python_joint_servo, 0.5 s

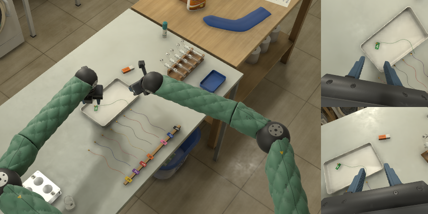R joints 94 0 -94 64 -109 54 -146, 984 313 123, 54 36 -76, 61 -79 6, 50. L joints 103 60 -102 88 88 -78 -150, 889 501 121, 24 3 -97, 2 -100 -2, 51. Torso joints 572. Camera -207 227 1559, 60 -1 -80, 3 -100 3
right.servo_j([1.640, -0.009, -1.644, 1.117, -1.907, 0.938, -2.551])
right.gripper.move(0.050)
left.servo_j([1.803, 1.041, -1.784, 1.542, 1.537, -1.354, -2.616])
left.gripper.move(0.051)
torso.move(0.572)

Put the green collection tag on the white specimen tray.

right.servo_j([1.665, 0.020, -1.633, 1.164, -1.893, 0.965, -2.542])
left.servo_j([1.826, 1.057, -1.769, 1.562, 1.547, -1.392, -2.616])
